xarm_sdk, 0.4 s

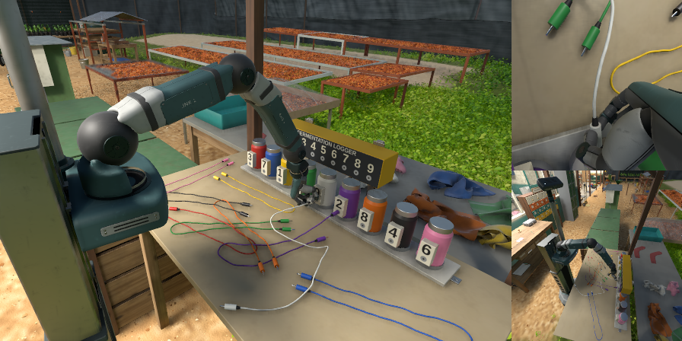R 698 45 907, 66 -40 -63, -34 60 -73, 0, tips 24 36 105, 18 58 107, 6 40 64. Base. Camera 5 -672 1540, 46 76 -46, 85 -52 0
arm.set_servo_cartesian([698.3, 45.3, 907.3, -131.0, 15.2, -133.9])
arm.set_gripper_position(0)
arm.move_thumb(24.0, 35.7, 104.6)
arm.move_index(18.5, 57.8, 107.0)
arm.move_middle(5.5, 40.5, 63.6)
base.move(0.0, 0.0, 0.0)

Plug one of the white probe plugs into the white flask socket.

arm.set_servo_cartesian([707.0, 47.7, 907.9, -130.3, 17.9, -136.6])
arm.set_gripper_position(4)
arm.move_thumb(20.2, 53.3, 93.2)
arm.move_index(23.3, 37.7, 93.1)
arm.move_middle(5.5, 40.4, 63.6)
